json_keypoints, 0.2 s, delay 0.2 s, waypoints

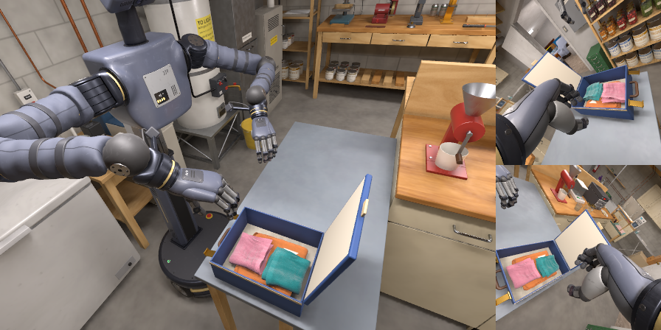R 562 -296 421, 6 5 -100, 76 65 8, 45, tips 15 17 124, 22 77 125, 4 77 125, -13 77 122, -28 80 109. L 473 46 293, 17 -22 -96, -61 74 -28, 35, tips 15 -21 125, 21 -72 125, 4 -72 125, -13 -72 122, -28 -74 109. Base. Camera 856 -552 854, -46 62 -64, 84 53 -9
{"right": {"points": [554.3, -302.0, 540.3, 537.5, -317.0, 418.0, 586.7, -275.0, 423.3], "thumb": [15.0, 16.9, 124.2], "index": [21.5, 76.7, 125.4], "middle": [3.6, 77.0, 125.4], "ring": [-12.8, 77.4, 121.8], "little": [-27.6, 79.5, 109.2]}, "left": {"points": [452.1, 72.0, 408.0, 456.0, 66.7, 285.0, 489.7, 25.6, 300.3], "thumb": [14.7, -21.4, 124.7], "index": [21.2, -71.7, 125.2], "middle": [3.8, -71.9, 125.4], "ring": [-12.9, -72.1, 122.0], "little": [-27.9, -73.9, 109.1]}, "base": [0.0, 0.0, 0.000]}

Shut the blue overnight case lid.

{"right": {"points": [611.1, -263.9, 566.8, 593.8, -276.6, 443.8, 649.6, -236.1, 451.3], "thumb": [15.0, 14.5, 124.2], "index": [20.5, 78.9, 125.4], "middle": [3.6, 79.1, 125.4], "ring": [-12.8, 79.6, 121.8], "little": [-27.6, 80.9, 109.3]}, "left": {"points": [452.3, 72.1, 407.7, 456.0, 66.8, 284.7, 489.9, 25.5, 300.1], "thumb": [14.8, -21.8, 124.7], "index": [21.2, -71.3, 125.1], "ring": [-12.9, -70.4, 121.9], "little": [-27.9, -74.1, 109.1]}, "base": [0.0, 0.0, -0.001]}
